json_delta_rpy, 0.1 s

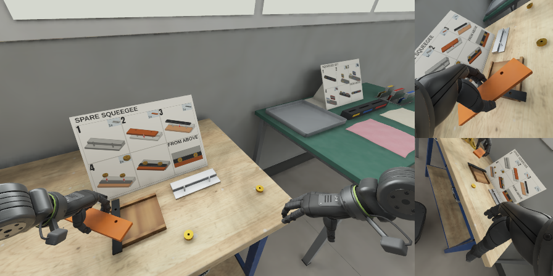R 338 -271 1009, 0 0 -100, 58 81 0, 81, tips 13 -10 103, 18 89 104, 3 90 105, -11 90 102, -24 88 86. L 429 237 994, 2 -1 -100, -90 43 -2, 41, tips 13 -12 105, 20 -66 105, 5 -66 105, -8 -35 47, -18 -35 43. Base. Head -7 36. Camera 133 -11 1435, 81 -10 -58, -12 -99 0

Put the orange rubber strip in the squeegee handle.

{"right": {"position": {"x": 2.8, "y": 0.0, "z": -1.0}, "rotation": {"roll": 0.0, "pitch": 0.2, "yaw": 0.0}}, "left": {"position": {"x": 2.8, "y": 0.0, "z": -1.2}, "grip": 0.33}, "base": {"forward": 7.1, "left": 0.0, "turn_left": 0.0}}
